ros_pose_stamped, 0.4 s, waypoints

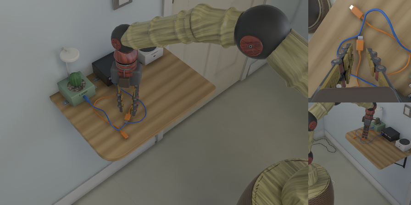R 604 280 46, -10 7 -99, 62 78 -1, 31. Camera -46 592 932, 54 -35 -77, -52 -85 2
pose: {position: {x: 0.6042, y: 0.2799, z: 0.0456}, orientation: {x: -0.328, y: -0.943, z: -0.016, w: 0.060}}
gripper: {position: 0.0308}

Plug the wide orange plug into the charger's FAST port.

pose: {position: {x: 0.6038, y: 0.2823, z: 0.0223}, orientation: {x: -0.365, y: -0.929, z: -0.017, w: 0.059}}
